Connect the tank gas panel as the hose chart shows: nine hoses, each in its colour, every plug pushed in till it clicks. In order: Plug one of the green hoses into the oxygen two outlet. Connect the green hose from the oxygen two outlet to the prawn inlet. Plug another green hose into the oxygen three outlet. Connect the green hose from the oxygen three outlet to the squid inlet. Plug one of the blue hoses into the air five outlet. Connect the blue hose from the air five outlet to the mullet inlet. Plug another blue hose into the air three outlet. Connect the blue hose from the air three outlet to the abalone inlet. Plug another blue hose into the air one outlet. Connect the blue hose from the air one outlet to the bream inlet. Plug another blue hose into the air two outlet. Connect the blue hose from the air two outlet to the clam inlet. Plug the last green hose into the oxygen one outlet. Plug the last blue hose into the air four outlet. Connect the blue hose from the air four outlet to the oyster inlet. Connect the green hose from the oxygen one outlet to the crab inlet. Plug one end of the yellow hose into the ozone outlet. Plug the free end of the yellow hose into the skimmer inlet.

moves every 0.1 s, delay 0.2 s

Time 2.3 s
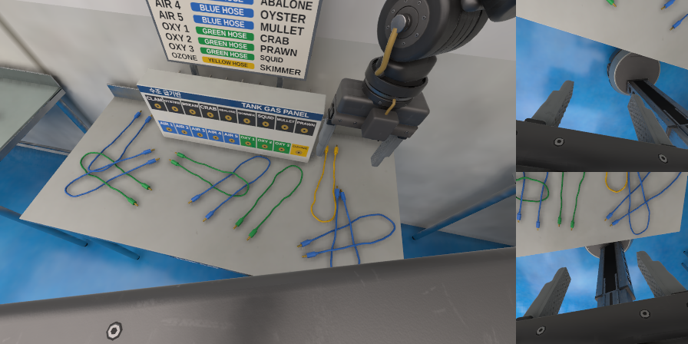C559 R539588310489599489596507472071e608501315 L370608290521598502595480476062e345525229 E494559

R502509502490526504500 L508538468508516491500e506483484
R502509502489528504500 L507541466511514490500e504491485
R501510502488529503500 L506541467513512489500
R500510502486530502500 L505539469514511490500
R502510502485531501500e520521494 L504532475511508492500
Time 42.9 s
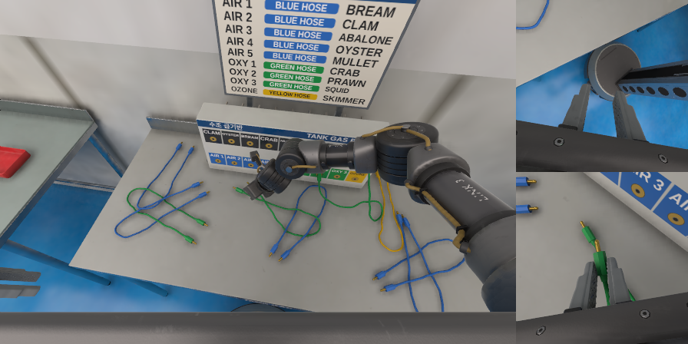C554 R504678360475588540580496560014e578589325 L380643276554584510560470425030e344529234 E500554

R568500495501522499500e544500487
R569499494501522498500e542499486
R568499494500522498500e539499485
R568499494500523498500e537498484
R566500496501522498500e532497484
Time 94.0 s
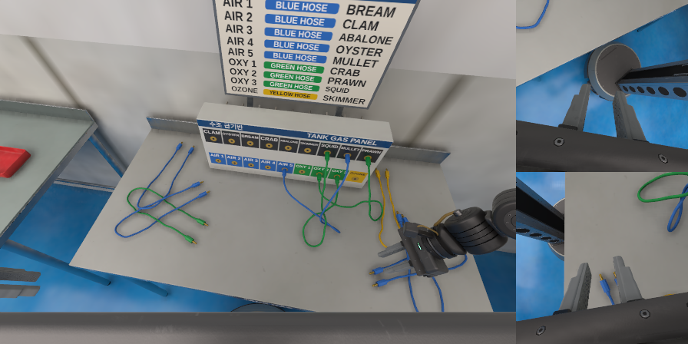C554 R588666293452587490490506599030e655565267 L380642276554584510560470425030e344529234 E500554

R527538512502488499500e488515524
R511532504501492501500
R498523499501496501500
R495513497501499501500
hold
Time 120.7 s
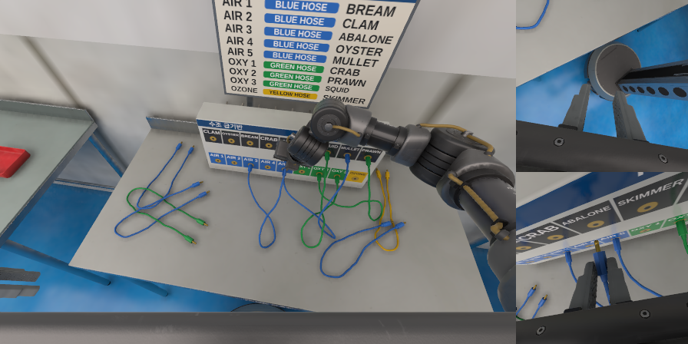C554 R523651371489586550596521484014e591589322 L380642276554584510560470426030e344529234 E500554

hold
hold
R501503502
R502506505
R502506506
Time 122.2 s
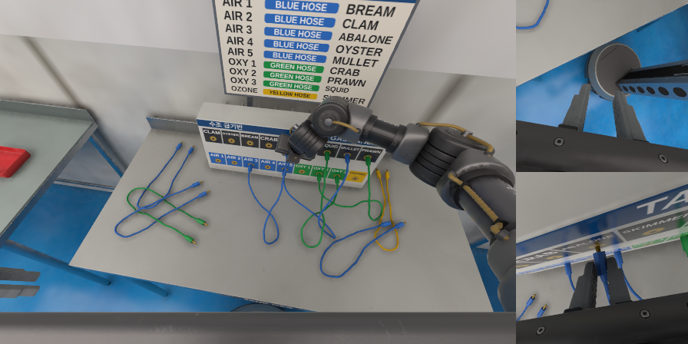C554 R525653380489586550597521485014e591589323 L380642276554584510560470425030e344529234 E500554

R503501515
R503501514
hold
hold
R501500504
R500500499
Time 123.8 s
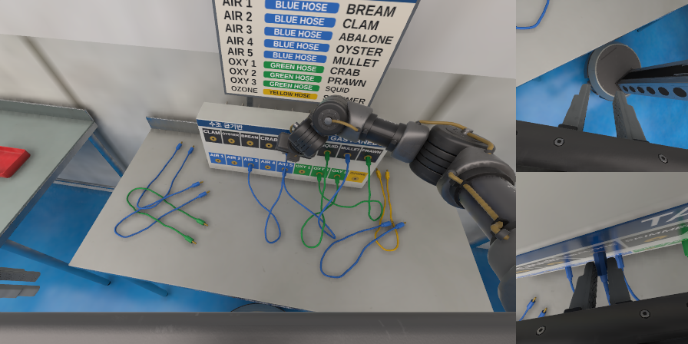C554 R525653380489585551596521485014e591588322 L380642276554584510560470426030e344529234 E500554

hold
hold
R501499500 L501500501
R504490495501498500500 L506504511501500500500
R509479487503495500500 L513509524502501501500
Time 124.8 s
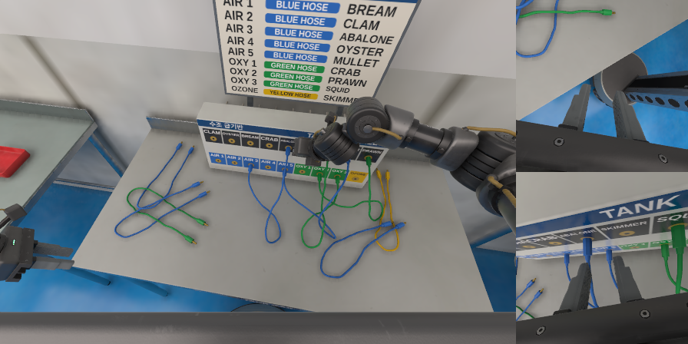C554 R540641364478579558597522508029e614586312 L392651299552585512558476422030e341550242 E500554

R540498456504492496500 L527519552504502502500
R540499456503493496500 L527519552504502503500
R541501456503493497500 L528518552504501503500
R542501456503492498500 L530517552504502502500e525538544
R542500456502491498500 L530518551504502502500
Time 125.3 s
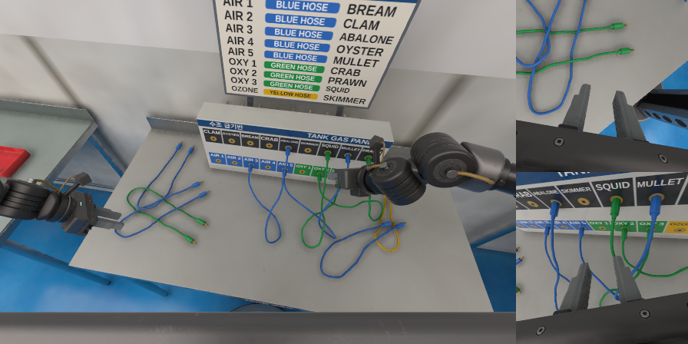C554 R561640343475576560597515522029e641582287 L406660325550585516556483419030e349581260 E500554

R541500455500489499500 L528518552504502502500
R540500455499488500500 L527519552504502502500
R539500456498488501500 L527521551504502503500
R540501456496487501500 L527522550504501503500
R542502456495486501500 L526526546504501503500
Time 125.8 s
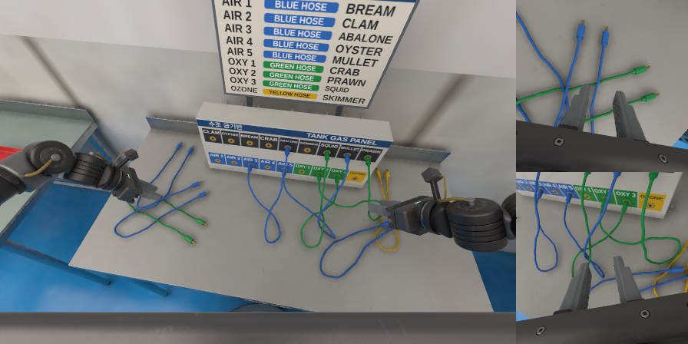C554 R582641319465577554591513540029e659564251 L422670353548586519552490415030e367596285 E500554

R542503455494485502500 L524531539505502504500
R541504454492484502500 L518530525505502505500
R541503454491484501500 L510525512504501504500
R540502454491483500500e496476483 L503516504
R539502455491483500500 L499507500501499501500
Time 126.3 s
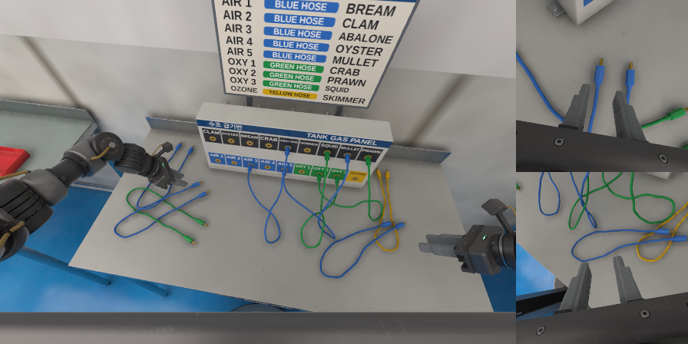C554 R607642291450582529573522564029e660540233 L433685371543587524549499413030e385603299 E500554

R533502463492486500500
R527503470494490499500
R516503483496494499500
R506501494
R500500499499499500500
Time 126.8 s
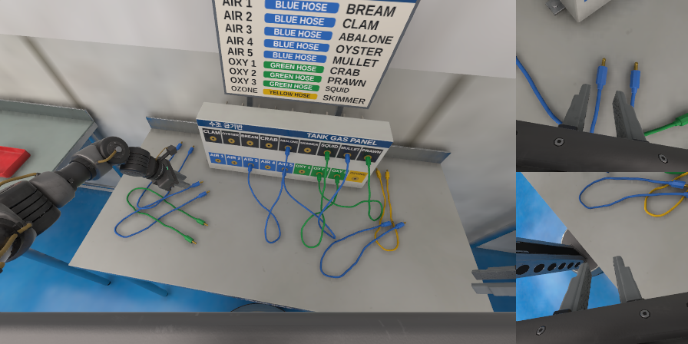C554 R621643276447584511560529575029e658533230 L433686371542587524550500413030e386604299 E500554

hold
L501501500500500500496
L507510504499499502500
L514522508498497504500
L515525509498497503500
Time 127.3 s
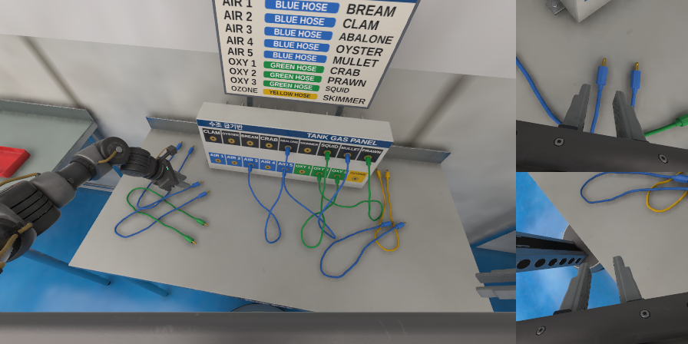C554 R622643276447584509559529575029e659533230 L434688372541588524551500414026e388604301 E500554

L510519507
L505511503
L503506501
hold
hold
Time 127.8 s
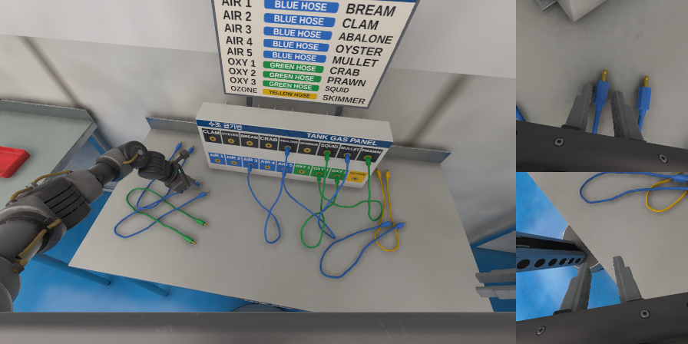C554 R622643276447584509559529575029e658533230 L439697374539589524553500415026e398607305 E500554

L500500501500500500474
hold
L500500500
hold
hold
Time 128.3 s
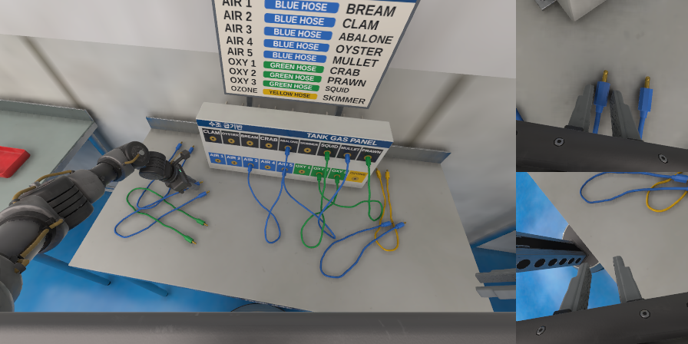C554 R622643276447584509559529575029e658533230 L439697375539589524553500415015e399607305 E500554

hold
hold
hold
L499483499500497500500
L500467499500493498500
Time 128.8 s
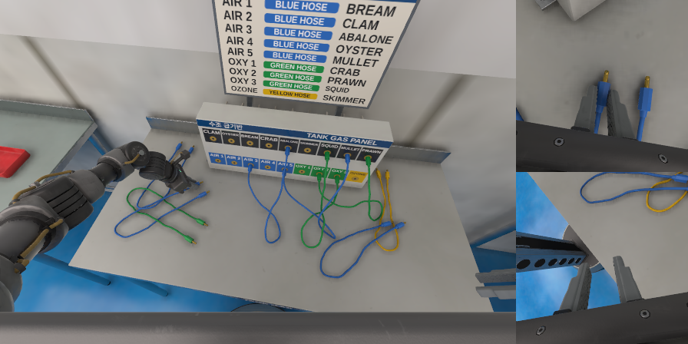C554 R622643276447584509559529575029e658533230 L439697375539589524553500415014e399607305 E500554

L508463498501483496500
L520468497501472495500e483509480
L532478498502466496500
L540487499502465497500
L536495505502466499500
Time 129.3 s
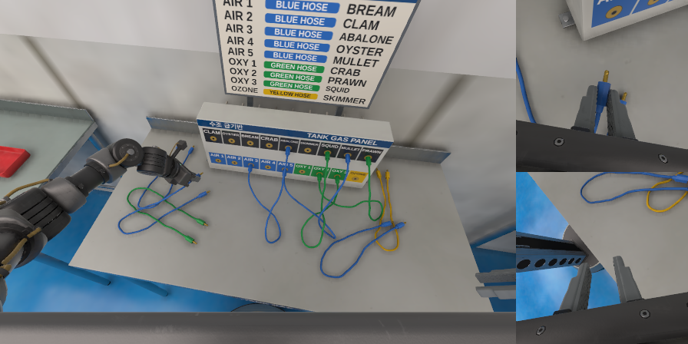C554 R622643276447584509559529575029e659533230 L447681374531587539581497441014e390610297 E500554

L527499514501469501500
L517506518500479501500
L508511518500490501500
L502508511501496501500
L500503503
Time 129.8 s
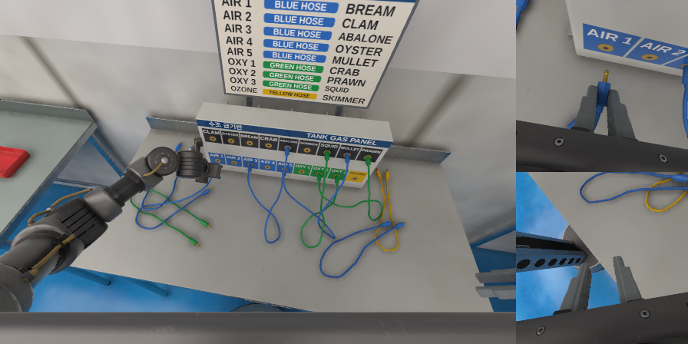C554 R621643276447584509559529575029e658533230 L459682381510586550599498483014e406618299 E500554

hold
hold
hold
hold
hold
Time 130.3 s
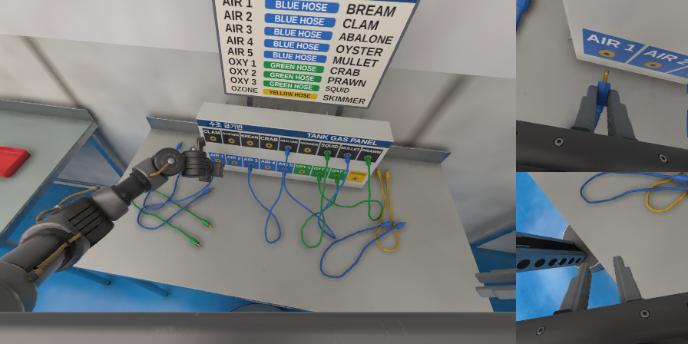C554 R622643276447584509559529575029e658533230 L460683382509586551599499484014e406618299 E500554

hold
hold
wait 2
L500502503
L500504506
L500504506
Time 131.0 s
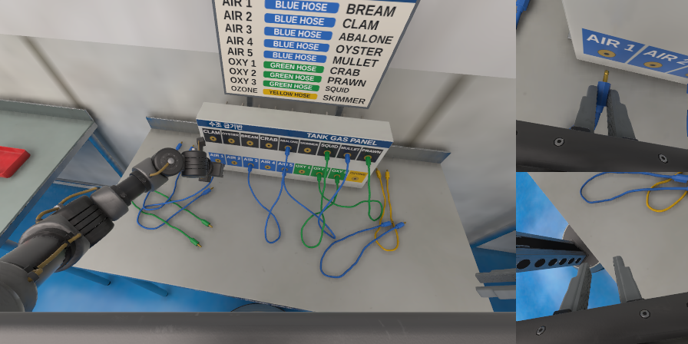C554 R622643276447584509559529575029e658533230 L459683382509586551599499484014e407618299 E500554

L500502506
L500501507
L501500508
L501499508
L502499509
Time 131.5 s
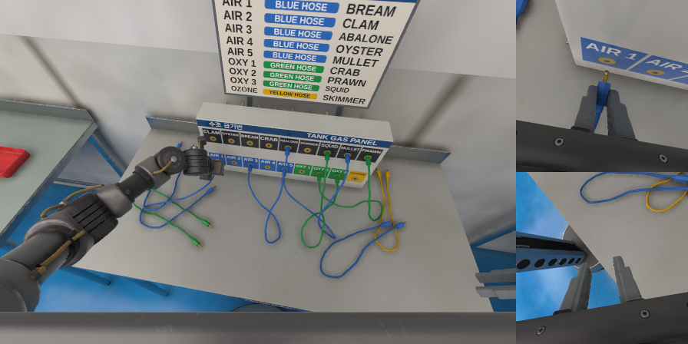C554 R622643276447584509559529575029e658533230 L460685385509586551599499484014e410617302 E500554

L502500510
L502500511
L504499512
L504499513
L504499512
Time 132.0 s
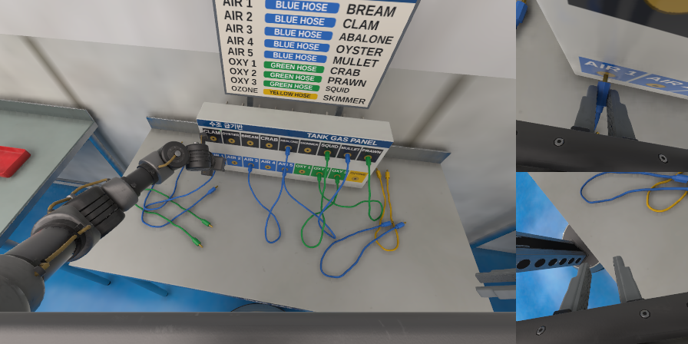C554 R622643276447584509559529575029e659533230 L460685390509586550599499484014e414615305 E500554

L504499514
hold
hold
hold
hold
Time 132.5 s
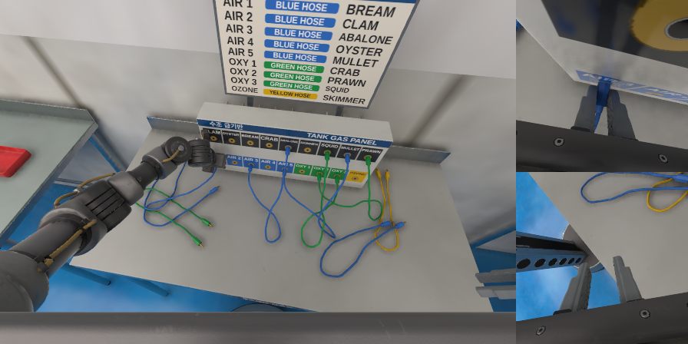C554 R622643277447584510559529575029e659533231 L461685393508587549599500484014e416614308 E500554

L503499504
L502499499e491501496
L502499498
L502499498501501499500
hold
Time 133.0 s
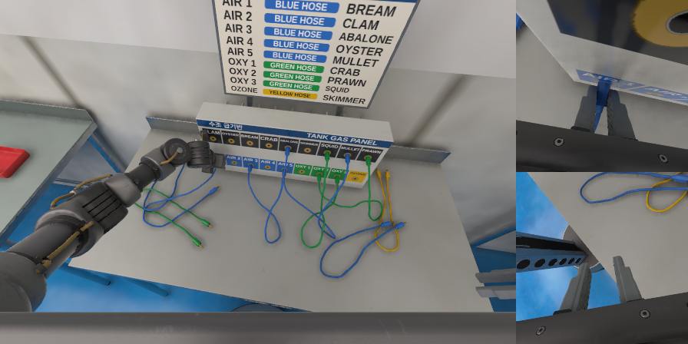C554 R622643276447584509559530575029e659533229 L460685391508586551599499485014e413614305 E500554

hold
L500499500500500500500
hold
hold
hold
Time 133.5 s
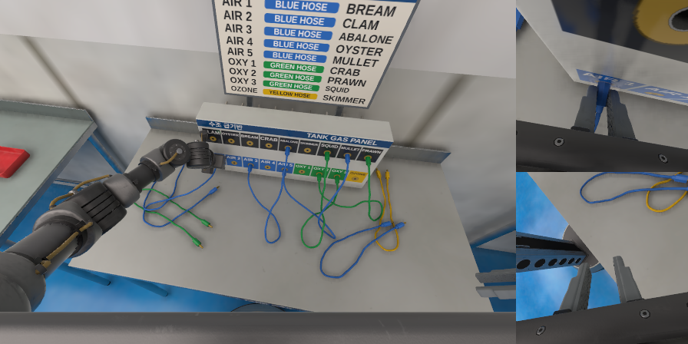C554 R622643276447584509559529575029e658533230 L460685391509586551599499484014e413614305 E500554

L500500500
hold
hold
hold
L499500500500500500516
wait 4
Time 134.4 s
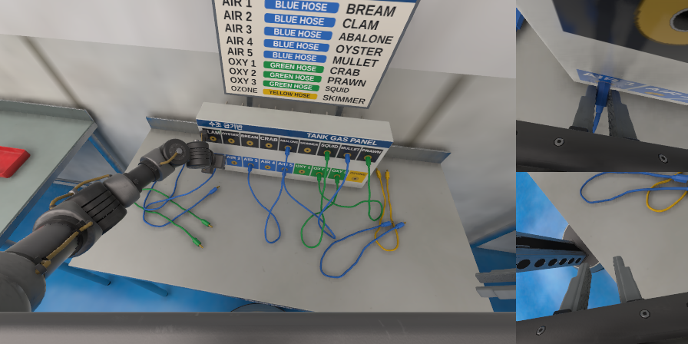C554 R622643276447584509559529575029e658533230 L460685392509586551599499484030e413614306 E500554

L500492495500501499500
L499479488499502499500
L494472476499507499500
L488472463500515498500
L482477453500523499500
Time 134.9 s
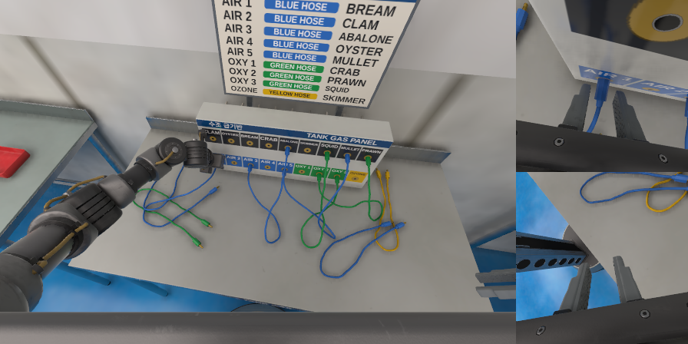C554 R622643276447584509559530575029e658533230 L460679388511586550598498482030e406614303 E500554

L477483448500528500500e447489476
L477493450500529502500
L480502455500529503500
L489510470500523503500
L499517490500512502500
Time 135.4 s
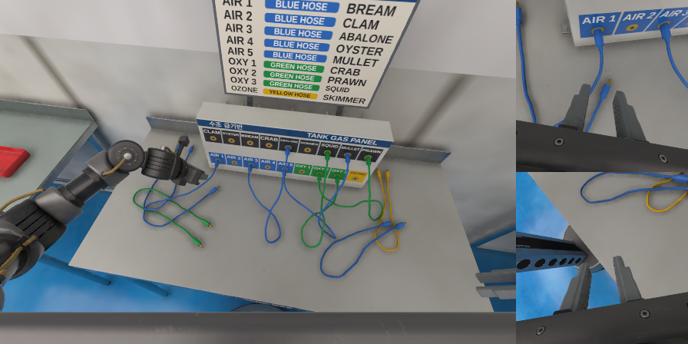C554 R622642276447584509559529575029e659533230 L449670363531586541580500440030e382610290 E500554

L504515501500505502500
L503508503
hold
hold
hold
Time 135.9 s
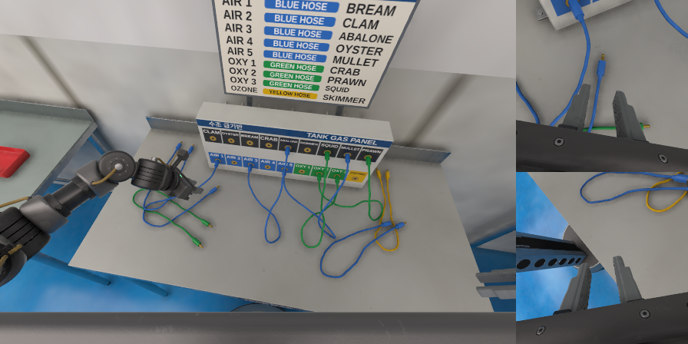C554 R622643276447584509559530575029e658533230 L448675358534587536569503428030e381611288 E500554

hold
L505512505500499500496
L511524511500498501500
L514530513500497501500
L513530513500497501500
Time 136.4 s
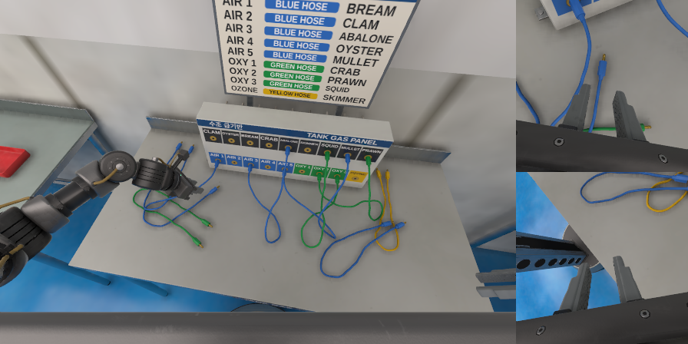C554 R622642276447584509559529575029e659533230 L450679360534587536570503428030e385613290 E500554

L511528511500498501500
L509524510501498501500
L506518507
L504512504
L503508503
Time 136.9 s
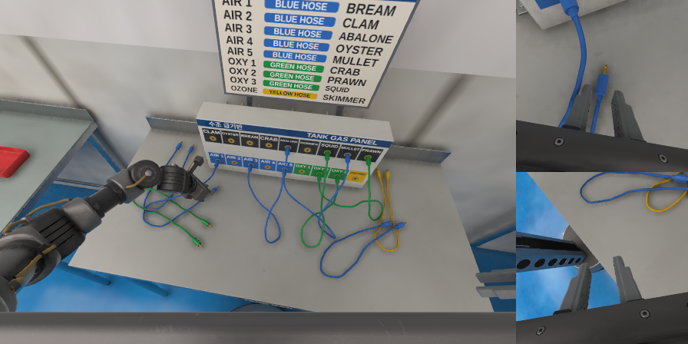C554 R622642276447584509559529575029e658533230 L456693366531587538572504431026e396618292 E500554

L502505502
L501502501
hold
hold
L500500500500500500474
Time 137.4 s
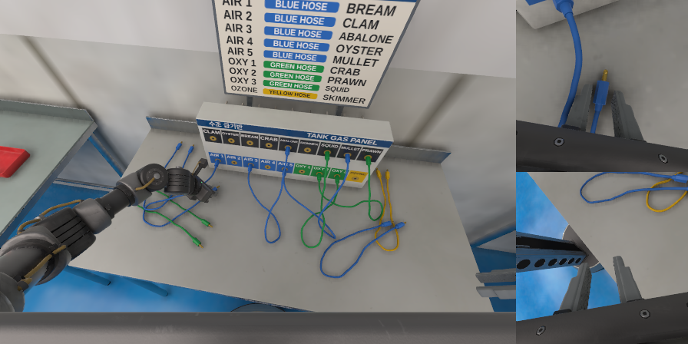C554 R622642276447584509559529575029e658533230 L457697368531587538573504431026e398619293 E500554

hold
hold
hold
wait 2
L490492489
L482482478499499500500
